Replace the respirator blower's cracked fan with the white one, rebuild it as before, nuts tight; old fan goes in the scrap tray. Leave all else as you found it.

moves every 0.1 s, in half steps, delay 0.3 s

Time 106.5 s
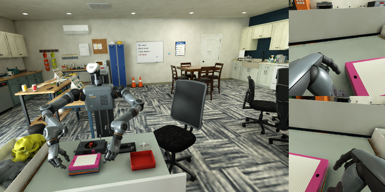C516 R369658444552586503495506400027t517516623i526576625m506544574r487540567e297610543 L432660453446584492478495597026t517483624i526424625m506456575r487460566e484614566

R496468500 L503468503
R498486499 L501486503
L502496501
hold
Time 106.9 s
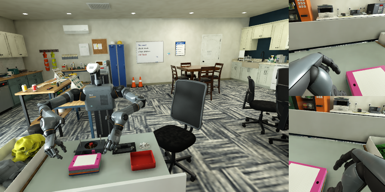C516 R367643445552586503495506400027t517516623i526576625m506544575r487540567e292602544 L434645456446584492478495597027t517483624i526424625m506456575r487460567e488607568

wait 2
Lt500504500i500496501m500500504r500500501
Lt500512501i501488501m500494522r500502513
Lt500518501i502477500m500471543r500489538
Lt500523499i502476498m500448544r497454553
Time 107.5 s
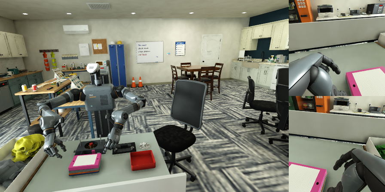C516 R366643445552586503495506400027t517516623i526576625m506544575r487540567e292602544 L434644456446584492478495597027t517483624i526423625m506456575r487460567e488607568

Li501485498m500448528r495436541
Lt500512497i501492498m500466508r495444517
hold
Lm500490499r499489498
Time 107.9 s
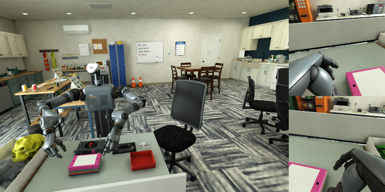C516 R366643445552586503495506400027t517516623i526576625m506544575r487540567e292602544 L434644456446584492478495597078t517505624i529399625m506421622r486438616e488607568

hold
Rt500497501i500504501m500500504 Lr500498499
Rt500489501i501510501m500505522r500498512
Rt500479500i502522500m500529543r500511538
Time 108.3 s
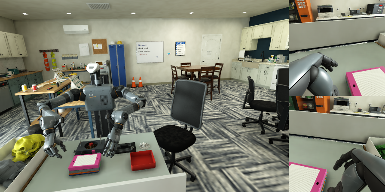C516 R366643445552586503495506400027t517516623i526576625m506544575r487540567e292602544 L434644456446584492478495597096t517513622i529395624m506396625r482394622e488607568

Rt500477499i502523499m500552544r497546553
Rt501485499m500552528r495564541
Rt501493499m500534508r495555517
Rt500495499i500504499m500514500r498524501
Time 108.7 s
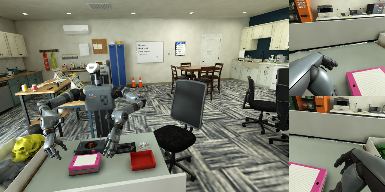C516 R366643445552586503495506400056t517502624i528592626m506556608r487541592e292602544 L434644456446584492478495597096t516513622i529395624m506393625r482393621e488607568

Rm500510499r499511498
hold
hold
R499490513498500504500t500507502i500495501m500498500r500500499 L503496508502500496500t500498501i500502501m500502500r500502500
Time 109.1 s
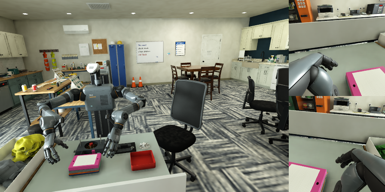C516 R366643445552586503495506400096t517488622i529605624m506602625r483602622e292602544 L434644456446584492478495597096t516513622i529395624m506393625r482393621e488607568

R498480525500498506500t500513502i499489501m500492500r501493500 L508490518501502492500t500493502i499507501m500507500r501507500
R499468545497494512500t500517501i499485501m500488500r501488500 L514478534501504483500t500489502i499511501m500512500r501512500
R505462562498492516500i499488500m500488500r501488500 L518470551502504475500t500490501i499512500m500512500r501512500
R521466576496492520500t500509500i499488500m500488500r501489500 L525462566504506469500t500488500i499510499m500512500r501512500
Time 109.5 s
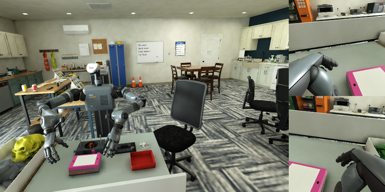C516 R366641448550587503496506400092t517493624i528600625m506604625r482604621e290601545 L435644457449586493478495597096t517511623i529398625m506395625r482396621e490606569

R537476582495492522500t500511500i499488500m500488500r501488500 L530458575504508463500t500490500i499510500m500512500r501512500
R550486588496490524500t500514500i499488500m500488500r501488500e500478500 L533456578505508461500t500489500i499511500m500512500r501512500e533448540
R555490587496490524500i499490500m500488500r501488500e508478490 L531458578504508463500t500488500i499512500m500512500r501512500e527448539
R555490587496490524500t500503500i500495500m500489500r501490500 L526464569503508467500t500489500i499510500m500512500r501511500
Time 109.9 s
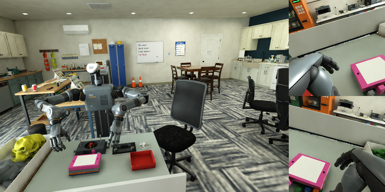C516 R369635461538592503500503400065t517506624i527586625m506590625r483591621e286597548 L440637469466594496481497598072t517498624i527412625m506409625r483409621e495601574

R556492586496490524500t500502500i500496500m500495500r500495500 L522470557503506471500t500490500i500505500m500505500r500505500
R550498577498490521500t500498500i500499500m500499500r500496500 L516478539504504480500t500498500i500503500m500505500r500504500
R546510567498492516500t500505499i500495499m500499499 L508488523503502488500t500498500m500502500
R535530547499494513500t500501500i500499500m500498500 L502496510502502494500i500503500
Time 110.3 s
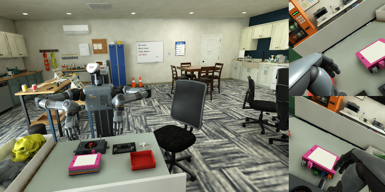C516 R381633480520598502507500400041t517517624i526575625m506576625r485576621e288593547 L448629485492600498486500599045t517485624i526425625m506423625r485424621e501591583

R525548528t500505500i500497500m500498500 Lt501489498i499507499m500503499
R519558517t501514498i500493499m500495499e514524493 Lt500497500i500501500m500501500
R516558513t499500500i500501500m500499500e514524493 Li500498500m500499500
R512544507t499497500m500501500e508520497 Lm500499500
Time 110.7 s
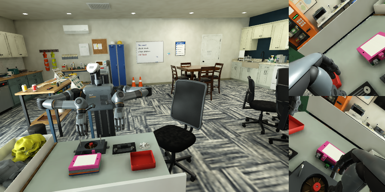C516 R390638493508600501512500401037t517520623i526572625m506574624r485574621e295595542 L450626489500600500488500599037t517481624i526428625m506426625r485426621e503588586

R507528505 Lt500502500m500499500
R503512503
Ri500501500
hold
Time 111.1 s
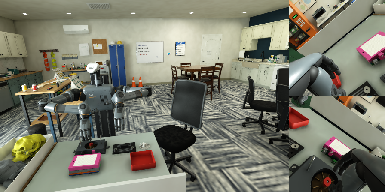C516 R393648495508600502512501401035t517521623i526573624m506574624r485574621e297599541 L450626489500600500488500599036t517479624i526427625m506426624r485426621e503588586

R500500500
R498504499
R490522498
R483540495498500499500
R486546497
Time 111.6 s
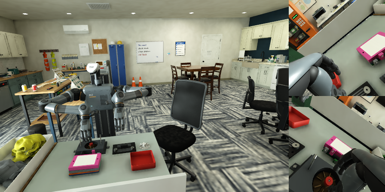C516 R393649495508600502512501401037t516520623i526573625m506574624r485574621e297599541 L450627489500600500488500599037t517480624i526427625m506426624r485426621e503588586

R495540502
R498522514
R500506526
R513500525
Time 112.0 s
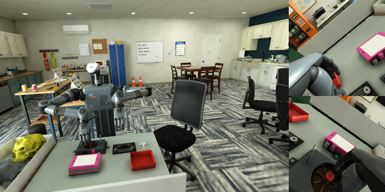C516 R390658495509600501512500401037t516520623i526573625m506574624r485574621e295604543 L450626489500600500488500599037t517480624i526427625m506426624r485426621e503588586

R529500519e522502488
R543502516i499493499e534500481
R551502512i499491499m500499500
R556500512i499493500m500494500
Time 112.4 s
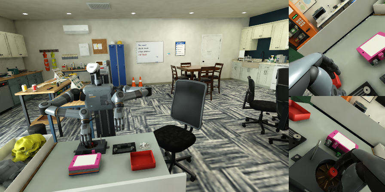C516 R392659498509600500512499401040t516520623i527580625m506574624r485574621e295605543 L449626489500600500488500599037t517480624i526427625m506426624r485426621e503588586

R544500508i500499500m500491499
R511498489i500502500
R469496470i500503500m500499500r501493499
R434498471m500501500r500495499
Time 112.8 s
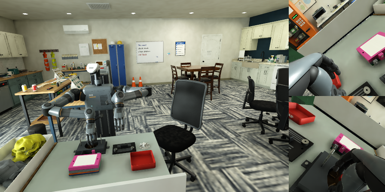C516 R401659499508600500512499401036t516520623i526571624m506575625r485579622e303606539 L449627489500600500488500599037t517480624i526427625m506426624r485426621e503588586

R423502488m500502500r500499500e433484531
R452504512r500501500
R492500531
R521500528
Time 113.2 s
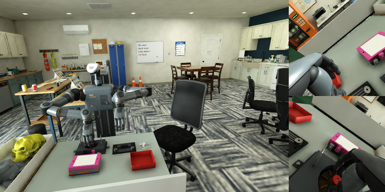C516 R393659495509600501512500401036t516520623i526574624m506573625r485573621e300605540 L450627489500600500488500599037t517480624i526427625m506426624r485426621e503588586

R538500518
R548500515i499492499
R553500513i499490499
R557500515i499492499m500494499
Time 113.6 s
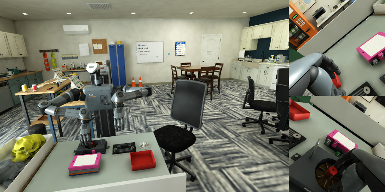C516 R392659499509600500512499401041t516520623i527581625m506574624r485574621e296605542 L449627489500600500488500599037t517480624i526427625m506426624r485426621e503588586

R546500508i500498500m500490499
R513498488i500501501m500493499e511492494
R474496468i500503501m500499500r501492499
R454494475r501494499
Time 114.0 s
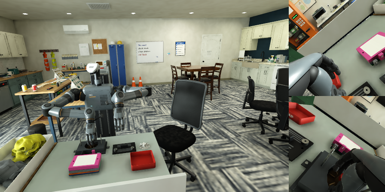C516 R401659499508600501512500401036t516520623i526571624m506575625r484581621e303607539 L449627489500600500488500599037t517480624i526427625m506426624r485426621e503588586

R455498494m500502500r500499500
R473500502
R493500501
hold
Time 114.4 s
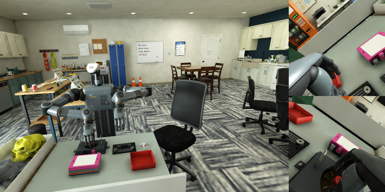C516 R396658495509600501513500401036t516520623i526574625m506573624r485573620e301605540 L450626489500600500488500599037t517480624i526427625m506426624r485426621e503588586

hold
R482502497
R465504496
R471504512
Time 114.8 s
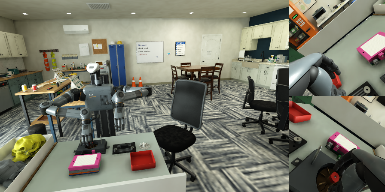C516 R394658495509600501512500401037t516520623i526574625m506574624r485573621e298604541 L450627489500600500488500599037t517480624i526427625m506426624r485426621e503588586

R492502529
R528500527e520502489
R562500517e550506473
R582500516i499492499e569514468
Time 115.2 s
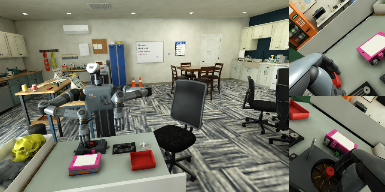C516 R388659497509600501512500401037t516520623i526574625m506574624r485573621e293604544 L449626489500600500488500599037t517480624i526427625m506426624r485426621e503588586

R578500515i499491499m500498500e565512473 L506500502500498500500
R532498491i500498499m500492499e526502489 L505498504
R482496471i500501500m500497500e482492506 L501498503500500500500
R437498470m500499500r500495499e446486521
